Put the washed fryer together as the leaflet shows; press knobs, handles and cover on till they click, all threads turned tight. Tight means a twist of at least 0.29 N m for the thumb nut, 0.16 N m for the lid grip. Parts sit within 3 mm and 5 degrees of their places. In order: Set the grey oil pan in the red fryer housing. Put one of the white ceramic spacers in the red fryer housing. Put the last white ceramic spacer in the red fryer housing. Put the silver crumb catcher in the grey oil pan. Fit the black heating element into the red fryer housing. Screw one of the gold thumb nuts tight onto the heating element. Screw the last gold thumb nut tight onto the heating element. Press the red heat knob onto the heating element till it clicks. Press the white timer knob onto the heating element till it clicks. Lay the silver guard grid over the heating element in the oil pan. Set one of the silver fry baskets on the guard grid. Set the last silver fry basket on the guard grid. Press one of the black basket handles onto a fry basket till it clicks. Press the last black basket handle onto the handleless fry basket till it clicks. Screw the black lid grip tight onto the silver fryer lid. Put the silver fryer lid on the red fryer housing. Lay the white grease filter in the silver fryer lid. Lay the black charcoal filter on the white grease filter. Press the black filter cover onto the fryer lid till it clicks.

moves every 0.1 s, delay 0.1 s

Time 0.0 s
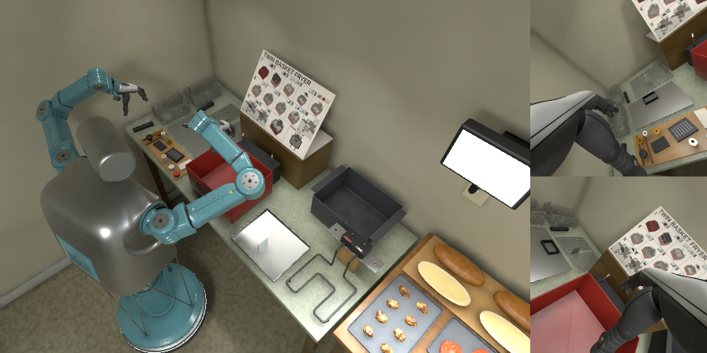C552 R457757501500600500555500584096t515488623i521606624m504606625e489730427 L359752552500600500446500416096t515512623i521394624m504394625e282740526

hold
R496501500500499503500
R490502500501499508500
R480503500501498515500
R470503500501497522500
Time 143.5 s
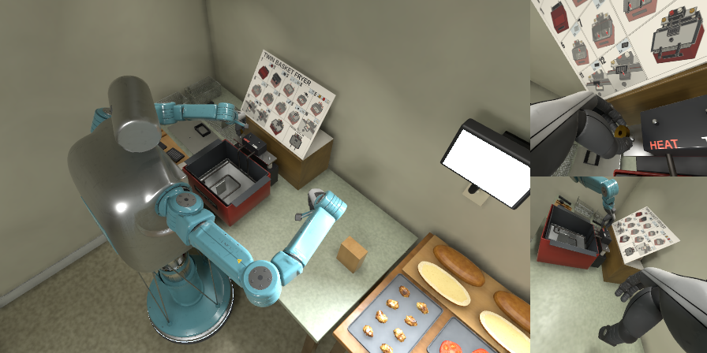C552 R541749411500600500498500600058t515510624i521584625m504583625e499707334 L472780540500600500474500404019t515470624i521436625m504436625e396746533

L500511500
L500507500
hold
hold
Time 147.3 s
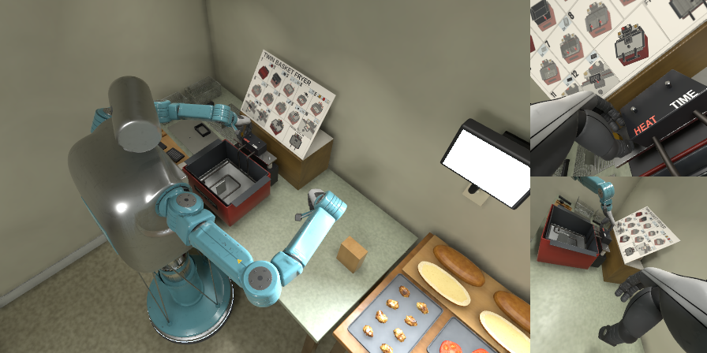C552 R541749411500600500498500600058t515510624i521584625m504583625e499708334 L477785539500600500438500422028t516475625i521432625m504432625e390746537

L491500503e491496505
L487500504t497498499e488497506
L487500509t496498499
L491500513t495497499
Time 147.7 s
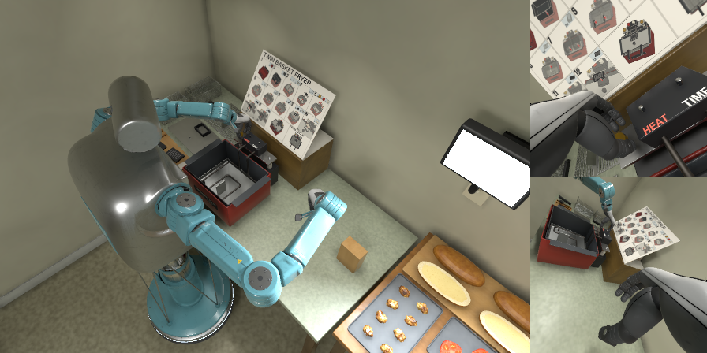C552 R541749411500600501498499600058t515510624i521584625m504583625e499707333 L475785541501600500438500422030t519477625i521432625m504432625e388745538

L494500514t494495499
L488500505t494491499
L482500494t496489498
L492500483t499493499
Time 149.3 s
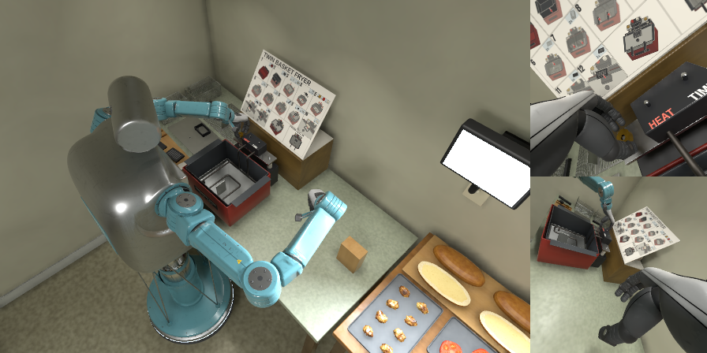C552 R541749411500600501498499600058t515510624i521584625m504583625e499707333 L473784543501600500438500422034t519481625i521432625m504432625e386745539

L482500494t495488498
L492500483t499492499
L507500479t501499500
L519501481t503502501
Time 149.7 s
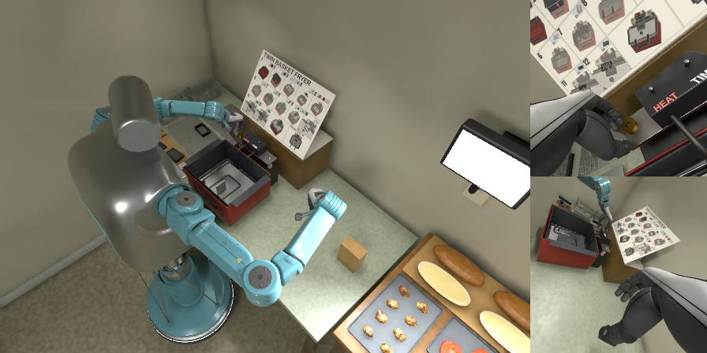C552 R541749412500600500498500600058t515510624i521584625m504583625e499707334 L468784542501600500438501421026t512472624i521431626m504432626e382746540

L524501486
L520500501i500504499
L512500517i500501500m501504499
L501500516m500501499
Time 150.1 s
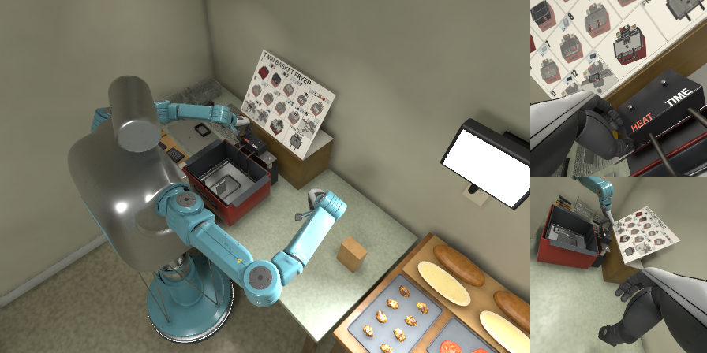C552 R541749411500600500498500600058t515510624i521584625m504583625e499707334 L476785537500600500438500422027t515474625i521432625m504431626e390746536

L492500505i500499500
L487500504t498498499e488498507
L487501509t496499499m500499500
L491501513
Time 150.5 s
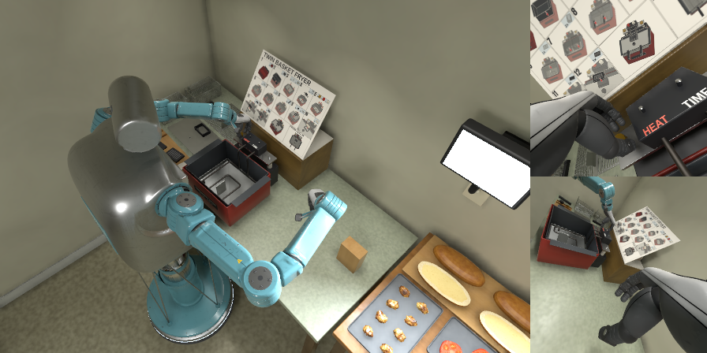C552 R541749411499600501498499600058t515510624i521584625m504583625e499707333 L475785541501600500438500422029t519476625i521432625m504432625e388746538

L493500514t493495498
L487500506t493491498
L482500494t494488498
L492501483t498492499
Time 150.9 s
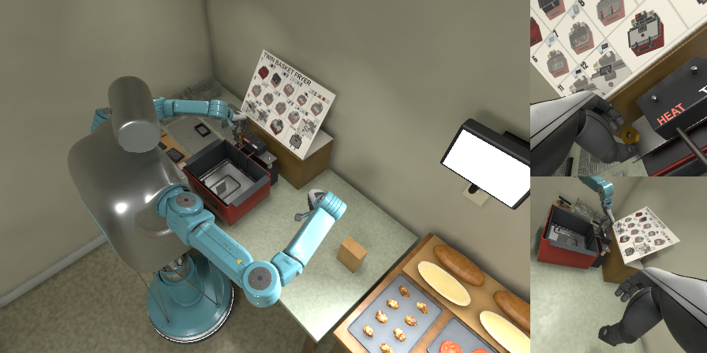C552 R541749411500600500498499600058t515510624i521584625m504583625e499707334 L471785544500600500438500422032t514478624i521432625m504432625e383745540

L507500479t502499500
L520500481t503502501i500501500
L524500484t503503501
L516500489i500504500
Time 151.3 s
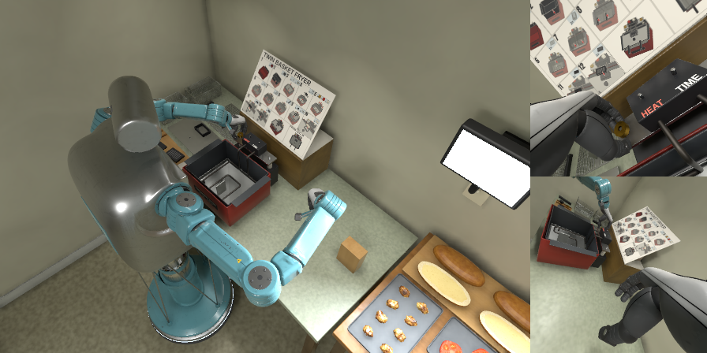C552 R541749412500600500498500600058t515510624i521584625m504583625e499707334 L472785538500600500438501421029t514473624i521429626m504429626e386747538

Li500501500m500504499
hold
L500500501
L501500502
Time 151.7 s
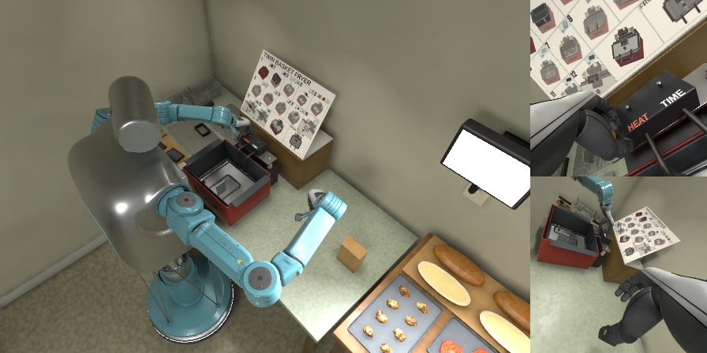C552 R541749411500600500498500600058t515510624i521584625m504583625e499707334 L476785535500600500438500422027t515474624i521432625m504432625e390747536

L504500512
L505500522
L500500516m500499500
L492500505e492496505
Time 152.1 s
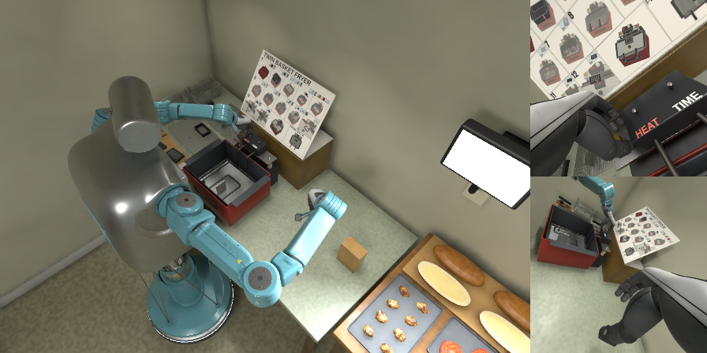C552 R541749411500600500498500600058t515510624i521584625m504583625e499707334 L477785540500600500438500422027t515475624i521432625m504432625e390746537

L488501504
L487501509
L491501513t494497499
L494500514t493495499
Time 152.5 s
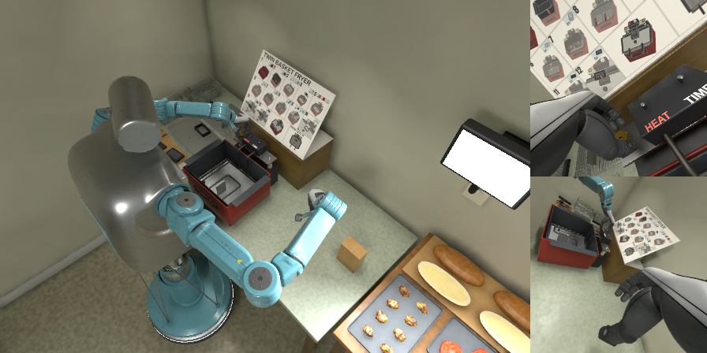C552 R541749411500600501498499600058t515510624i521584625m504583625e499707333 L474785542501600500438500422031t520478625i521432625m504431625e386745539

L488500505t492491498
L482500494t495488498
L491501483t499492499
L507500479t502499500
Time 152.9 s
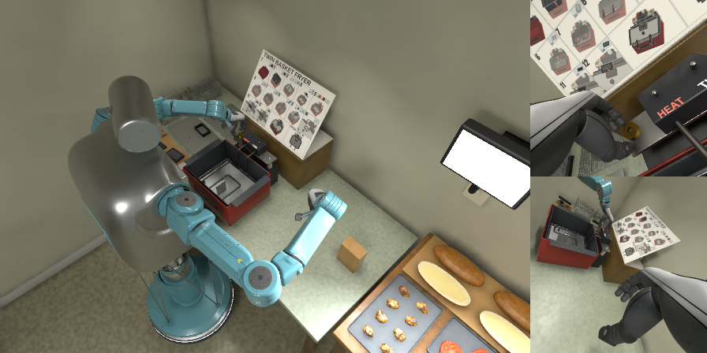C552 R541749412499600500498500600058t515510624i521584625m504583625e499707334 L469785543500600500438500422027t512474624i521432625m504431625e381745540

L520500481t503502501
L525501486t503503501i500505499
L520500502m501503500
L511500517
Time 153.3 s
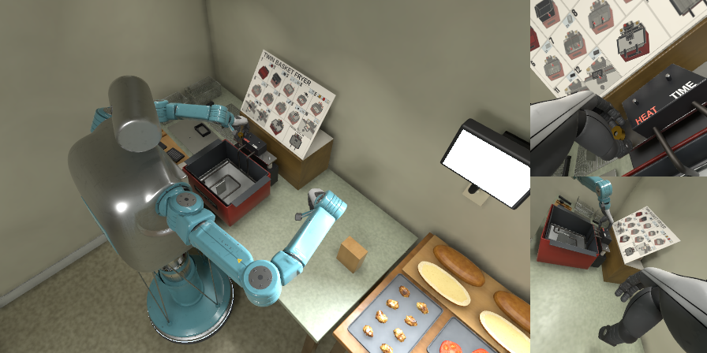C552 R541749412500600500498500600058t515510624i521584625m504583625e499707334 L474785537500600500438500421028t514474624i521431625m503429626e388747537

L500500515
L492500505
L488500504
L487501509t496499499e487496507
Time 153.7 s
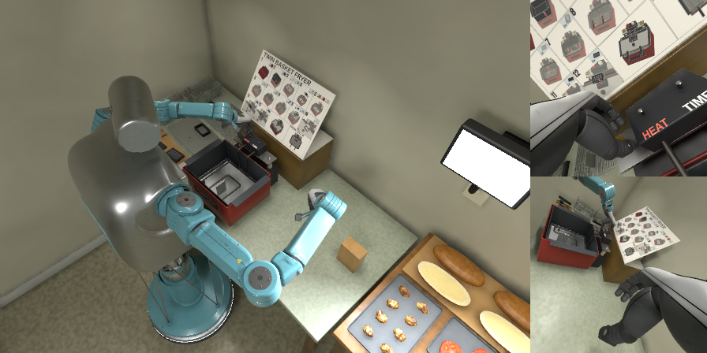C552 R541749411500600500498500600058t515510624i521584625m504583625e499707333 L476785541500600500438500422028t519475625i521432625m504432625e389746537

L491501513t494498499
L493501515t492496499
L488500506t492491499
L482500494t495488498
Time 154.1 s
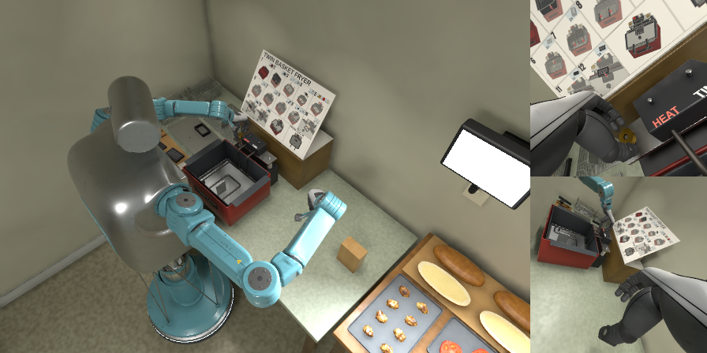C552 R541749411500600501498499600058t515510624i521584625m504583625e499707334 L472785544500600500438500422036t517483625i521432625m504432625e385745539

L492500483
L507500479t502499500
L520500481t503502501
L524501485t503503501
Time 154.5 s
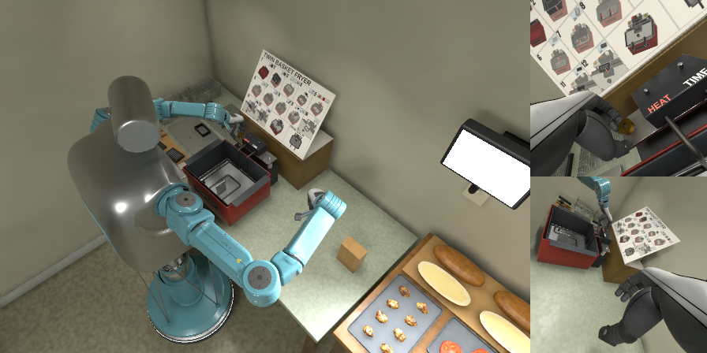C552 R541749412500600500498500600058t515510624i521584625m504583625e499707334 L469785540501600500438501421027t512472623i521428626m504432625e383746539

L520500501m500502499
L512500517m500503499
L501500516
L492500506
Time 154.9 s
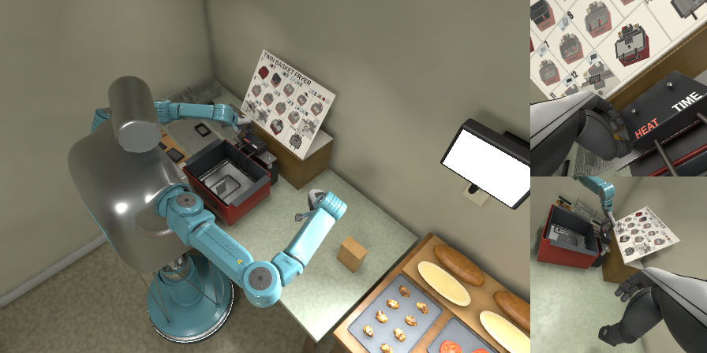C552 R541749411500600500498500600058t515510624i521584625m504583625e499707333 L477785540500600500438500422027t515475624i521432625m504432625e390746537

L487500504
L487501508t496498499
L491501513
L493501515t493495499e493494506
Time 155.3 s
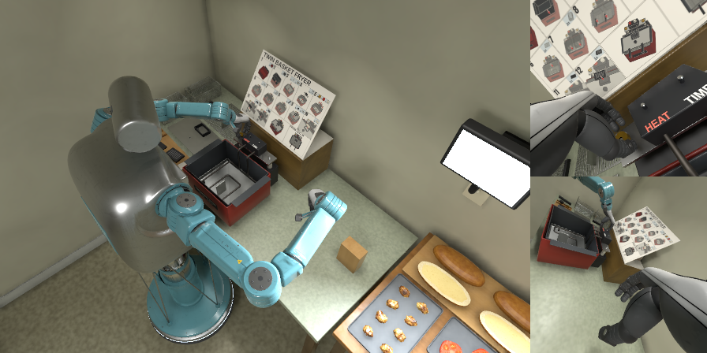C552 R541749411500600501498499600058t515510624i521584625m504583625e499707333 L474785541501600500438500422031t520478625i521432625m504432625e387746538

L487500506t493491499
L482500494t495488498
L492500483t499492499
L507500480t502499500
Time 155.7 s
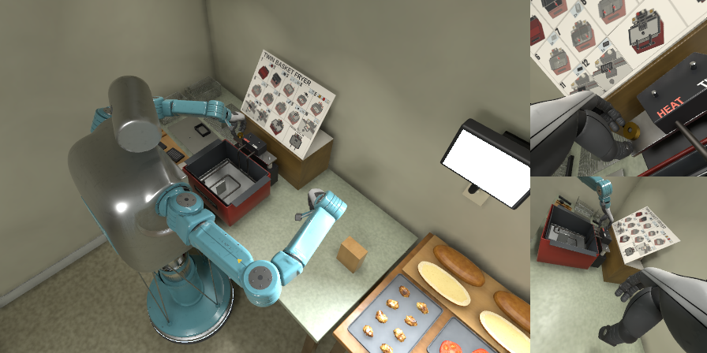C552 R541749412499600500498500600058t515510624i521584625m504583625e499707334 L469785543501600500438500422027t512474624i521432625m504432625e381745540

L520500481t503502501
L524501483
L516500489
L506500495t500501500
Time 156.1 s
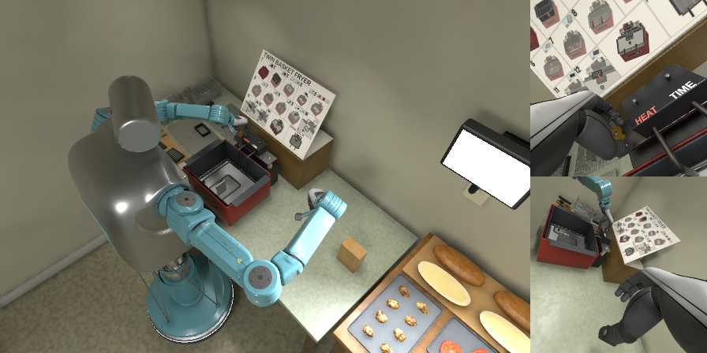C552 R541749412500600500498500600058t515510624i521584625m504583625e499707334 L474785537500600500438500421028t515473624i521431625m504429626e388747537

Lt500501500
hold
L501500502
L504500513
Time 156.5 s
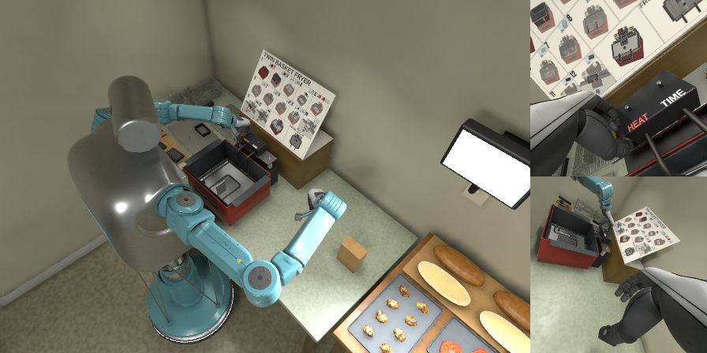C552 R541749411500600500498500600058t515510624i521584625m504583625e499707334 L476785535500600500438500422027t515474624i521432625m504432625e390747536

L505500522
L499500516
L492499505
L488500504
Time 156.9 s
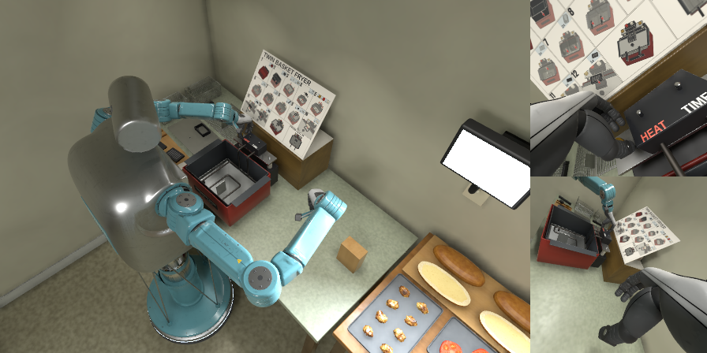C552 R541749411500600500498500600058t515510624i521584625m504583625e499707334 L477785541500600500438500422030t517477625i521432625m504432625e390746537

L487501509t497498499
L491501513t495497499
L494501514t493495499
L488500506t492491499e488496506
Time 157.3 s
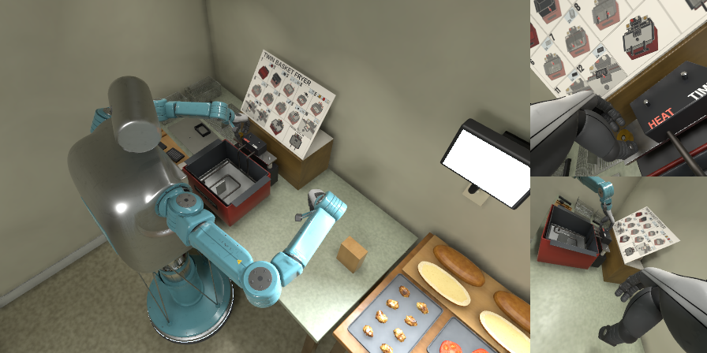C552 R541749411500600501498499600058t515510624i521584625m504583625e499707333 L473785543500600500438500422034t520481625i521432625m504432625e386746538

L482500494t494487498
L491500483
L507500479t502499500
L520500481t503503501
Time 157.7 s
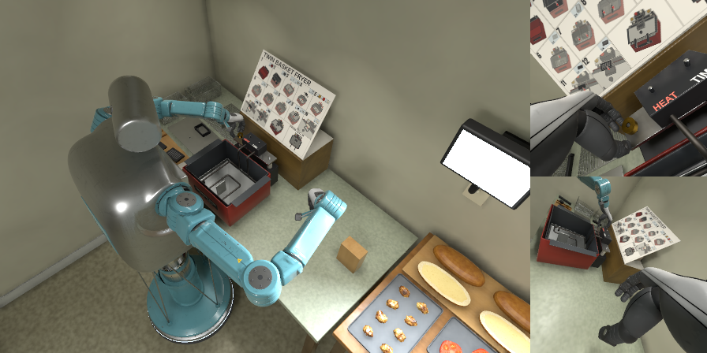C552 R541749412500600500498500600058t515510624i521584625m504583625e499707334 L468785542501600500438501421025t511472624i521431625m504432625e381746540

L525501486t503503501
L520500501
L511499517t501501500
L500500516
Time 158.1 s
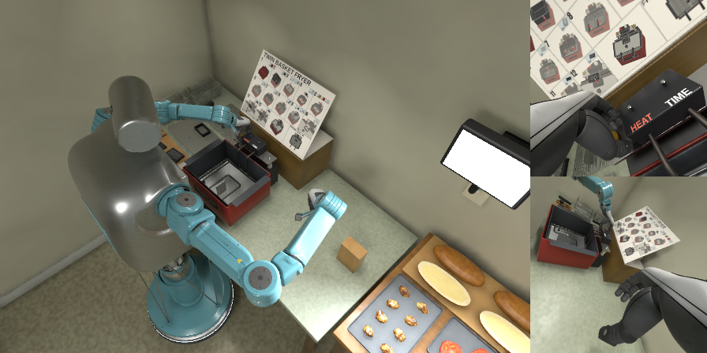C552 R541749411500600500498500600058t515510624i521584625m504583625e499707334 L476785537500600500438500422027t514474624i521432625m504431625e390746537

L492500506
L488500504
L487501508t496498500
L491501513t494498499
